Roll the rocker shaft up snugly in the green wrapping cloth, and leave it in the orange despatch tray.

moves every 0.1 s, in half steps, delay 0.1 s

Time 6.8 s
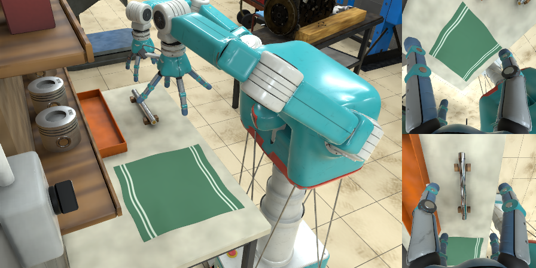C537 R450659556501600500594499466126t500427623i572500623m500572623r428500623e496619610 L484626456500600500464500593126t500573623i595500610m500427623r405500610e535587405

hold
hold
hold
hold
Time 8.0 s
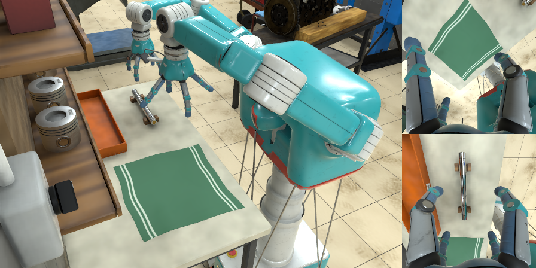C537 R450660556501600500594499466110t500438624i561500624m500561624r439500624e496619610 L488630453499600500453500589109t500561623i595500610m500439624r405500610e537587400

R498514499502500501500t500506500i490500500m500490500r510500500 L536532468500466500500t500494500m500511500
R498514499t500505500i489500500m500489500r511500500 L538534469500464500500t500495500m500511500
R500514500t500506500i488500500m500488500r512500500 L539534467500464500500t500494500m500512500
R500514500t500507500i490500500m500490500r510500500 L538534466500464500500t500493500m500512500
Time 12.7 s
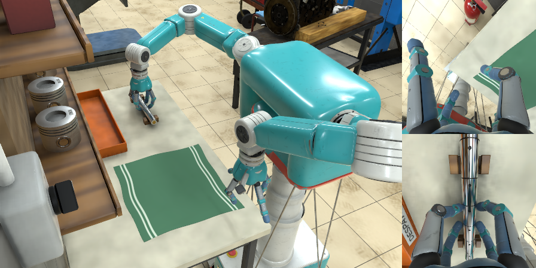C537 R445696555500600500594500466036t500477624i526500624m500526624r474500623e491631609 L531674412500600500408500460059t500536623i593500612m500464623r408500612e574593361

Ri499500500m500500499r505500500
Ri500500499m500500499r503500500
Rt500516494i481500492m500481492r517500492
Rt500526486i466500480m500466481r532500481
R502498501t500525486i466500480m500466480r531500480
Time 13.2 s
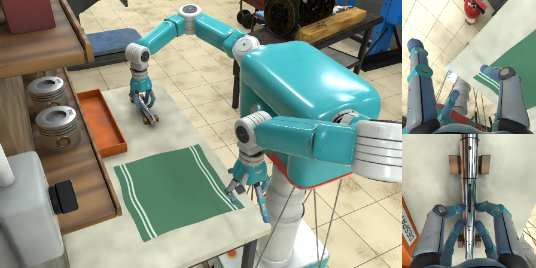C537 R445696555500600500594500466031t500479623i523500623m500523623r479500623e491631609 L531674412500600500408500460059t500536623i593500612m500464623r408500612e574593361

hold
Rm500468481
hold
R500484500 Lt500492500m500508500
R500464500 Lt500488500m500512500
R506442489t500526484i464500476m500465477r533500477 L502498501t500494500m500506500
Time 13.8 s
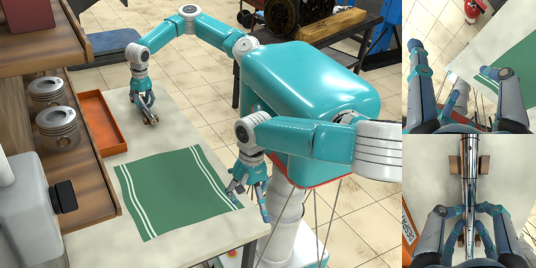C537 R445695555500600500594500466030t500480623i523500623m500523623r479500622e491630609 L530674412500600500408500460051t500532623i593500612m500467623r408500612e574593361

R518426468t500529481i461500472m500461473r536500473e496476492 L502502501t500491497i503500498m500513496r497500497
R530438444t500531478i459500468m500459468r539500469e484484482 L502504501t500497500i504500497m500503500r496500496
R540470422500502500500m500459469e470500470 L503508500t500492497i502500498m500511496r497500497
R547492410 L503510500t500484493i499500501m500522489r499500499
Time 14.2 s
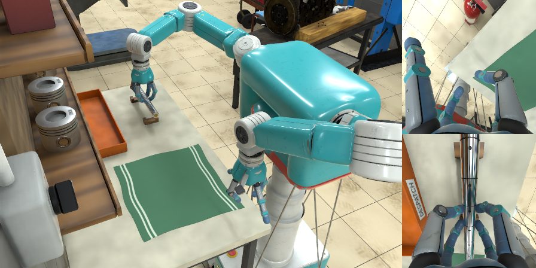C537 R450683544500600500594500465029t500480623i523500623m500523622r480500622e488627605 L530675412500600500408500460031t500522622i595500610m500478621r408500612e573593361

R550498407r538500469 L502510501t500498500i501500499m500503500r496500496
R550498407 L502508501t500507504i503500497m500491505
R549500408 L502508501t500511505
R549500408 L500508500i503500497
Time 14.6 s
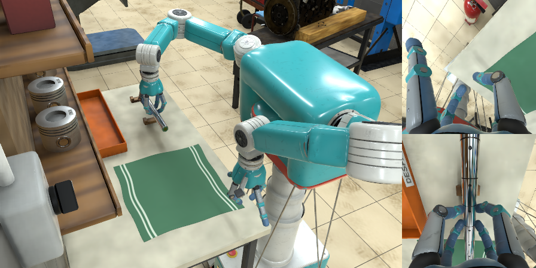C537 R461684523500600500594500465029t500480623i523500623m500523622r480500622e478632593 L530678412500600500408500460029t500522623i594500611m500479622r408500612e571594361

R548498405e456512421 L500508500
R550498407e460512416 L502508501
R550500409e465510410 L502510501e492500504
R547500410 L500508503
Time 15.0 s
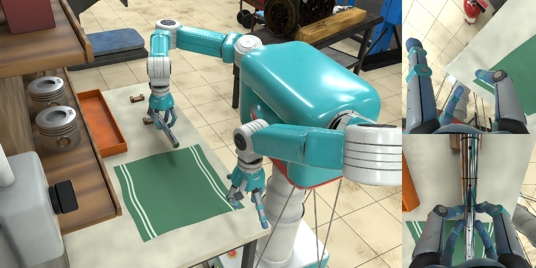C537 R470686505500600501594500465029t500480623i523500623m500523622r480500622e471634579 L530680412500600500408500460034t500524623i594500611m500476623r408500612e570595361

R549498408499502502500 L500508503
R550498409 L503510500
R549498408 L502508501
R549500408 L500508503
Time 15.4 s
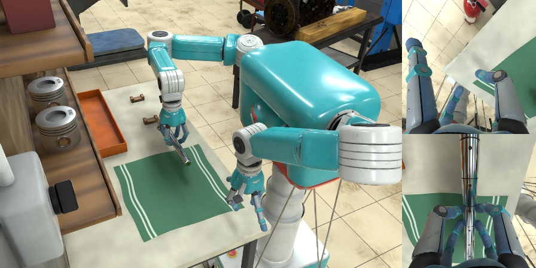C537 R480687485499600500593501464029t500480623i523500623m500523622r480500622e466636558 L530682413500600500408500460035t500524623i594500611m500476623r408500612e568595361

R549502408 L500508500
R548510413 L500508500
R541524420 L502508501
R533530437 L502506501
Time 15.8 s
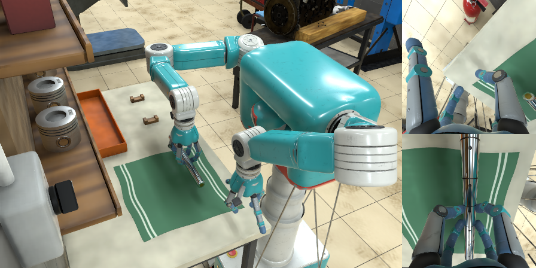C537 R490690465500600501593501464029t500480623i523500623m500523622r480500622e467639535 L529685413500600500408500460035t500524623i594500611m500476623r408500612e567596361

R522526456 L502502501
R514516473e509508476 L502500501
Rt500530479m501459469e504498488
Rm501459469
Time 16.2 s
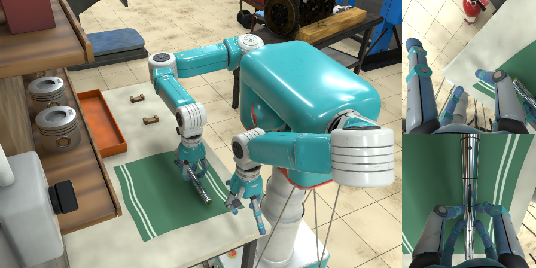C537 R494696456500600501593501464029t500480623i523500623m500523622r480500622e470642524 L529686413500600500408500460035t500524623i594500611m500476623r408500612e566596361

Rm501459469
Rm501459469
Rm501459469
Rm502459469
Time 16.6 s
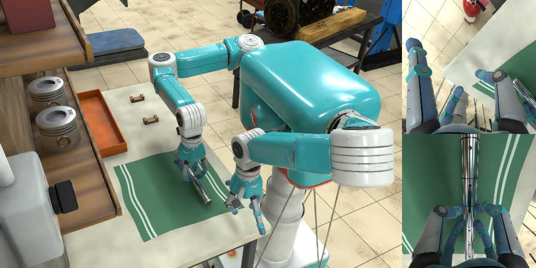C537 R494696456500600500593500464029t500480623i523500623m500523622r480500622e470642524 L529686413500600500408500460035t500524623i594500611m500476623r408500612e566596361

R502498501m502459469
R503504503m502459469
R503506503m502459469
R503504503m502459469
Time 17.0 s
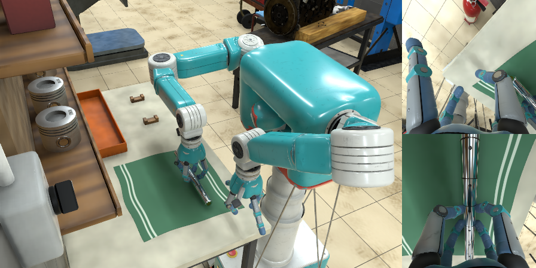C537 R494697456500600500593500464029t500480623i523500623m500523622r480500622e470643524 L529686413500600500408500460035t500524623i594500611m500476623r408500612e566596361

R502504501m502459469
R502506501m502459469
R502506501m502459469
R502506501m502459469
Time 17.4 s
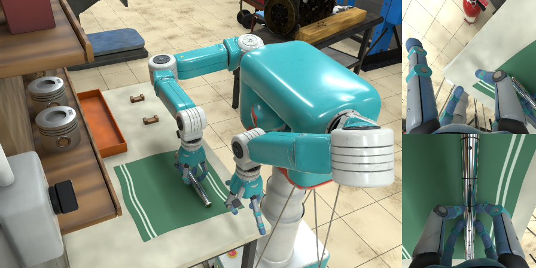C537 R494699456500600500593500464029t500480623i523500623m500523622r480500622e470644524 L529686413500600500408500460035t500524623i594500611m500476623r408500612e566596361

R502494501m502459469
Rm502459469
Rm502459469
Rm502459469
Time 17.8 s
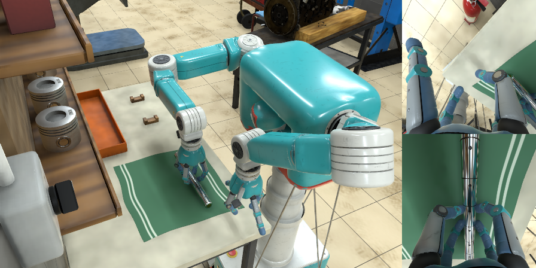C537 R494699456500600500593500464029t500480622i523500622m500523622r480500622e470644524 L529686413500600500408500460035t500524623i594500611m500476623r408500612e566596361

Rm502459469
Rm502459469
R502496501t500517492i476500488m502476488r522500488
Rt500499500i499500500m500499500r501500500
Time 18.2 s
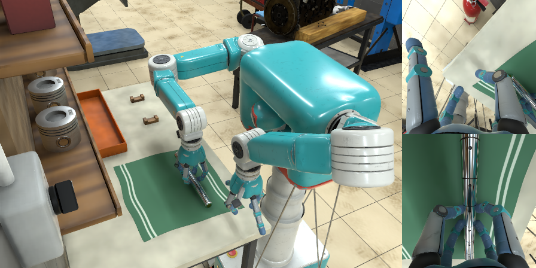C537 R494699456500600500593500464029t500480622i523500623m500523622r480500622e470644524 L529686413500600500408500460035t500524623i594500611m500476623r408500612e566596361

R502494501t500499500i501500500m500501500r499500500
R502494501t500498500i502500500m500502500r498500500
R502492501t500498499i503500499m500503499r498500499
Rt500492500i507500500m500507500r493500500
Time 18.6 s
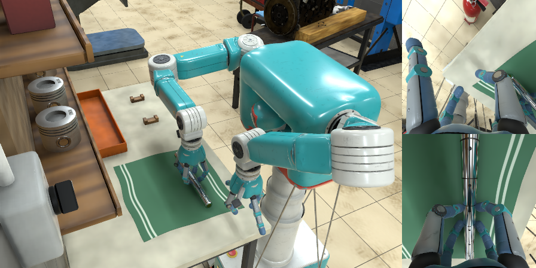C537 R494699456500600500593500464036t500477623i526500623m500526623r476500623e470644524 L529686413500600500408500460035t500524623i594500611m500476623r408500612e566596361

R502484501t500484500i514500500m500514500r485500500
R502468501500498500500t500486500i510500500m500510500r483500500
R501458508500492500500t500493500m500506500r490500500
R501460524500484500500r497500500
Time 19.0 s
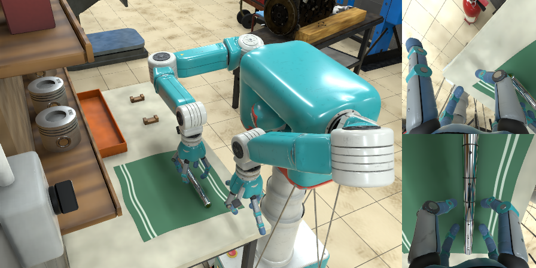C537 R494694457500600500594500465062t500462623i537500623m500537623r462500623e470642524 L529686413500600500408500460035t500524623i594500611m500476623r408500612e566596361

R501470537500478500500r501500500
R504482542500472500500
R504490539500474500500
R502492530501480498500
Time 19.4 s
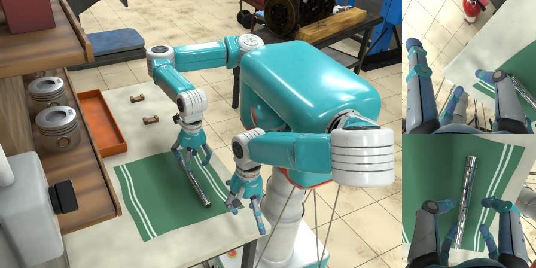C537 R495689465499600500599501485062t500462623i538500623m500538623r462500623e468638532 L529686413500600500408500460035t500524623i594500611m500476623r408500612e566596361

R501494518501488498500
hold
hold
hold
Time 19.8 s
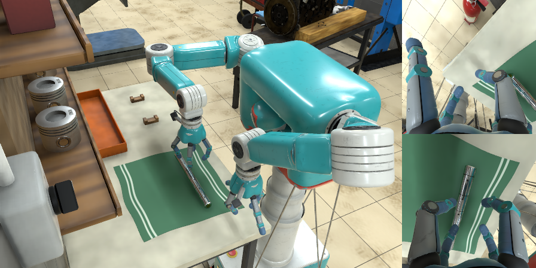C537 R495688468500600500600500490062t500462623i538500623m500538623r462500623e467638534 L529686413500600500408500460035t500524623i594500611m500476623r408500612e566596361

Rt500499501i503500501m500502501r497500501
Rt500490503i515500502m500510503r485500502
Rt500479503i533500499m500522503r467500500
Rt500471500i545500491m500529500r456500491
Rt500479498i542500485m500525497r462500487
